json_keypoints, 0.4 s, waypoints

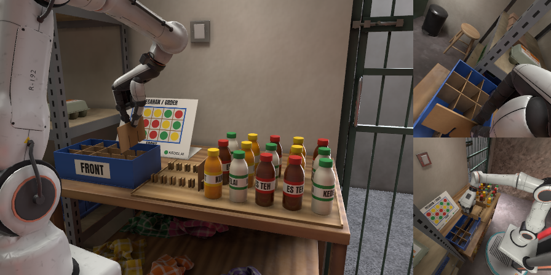R 534 156 189, 4 5 -100, -9 99 4, 0, tips 21 57 176, 25 75 178, 9 63 89, -14 60 80, -31 59 72. Camera -200 -496 379, 86 45 -25, 46 -89 0
{"arm": {"points": [529.3, 149.9, 308.9, 534.7, 145.6, 188.7, 532.8, 165.5, 189.6], "thumb": [21.3, 56.9, 175.8], "index": [24.6, 75.2, 177.9], "middle": [9.1, 63.4, 88.8], "ring": [-14.0, 60.1, 79.7], "little": [-31.2, 59.1, 72.1]}}

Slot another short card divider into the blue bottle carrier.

{"arm": {"points": [511.7, 206.6, 308.2, 519.1, 206.1, 188.1, 517.6, 226.0, 189.5], "thumb": [24.3, 71.9, 170.8], "index": [26.6, 59.5, 171.9], "middle": [9.1, 64.4, 88.8], "ring": [-14.2, 60.5, 79.6], "little": [-30.7, 59.1, 72.0]}}
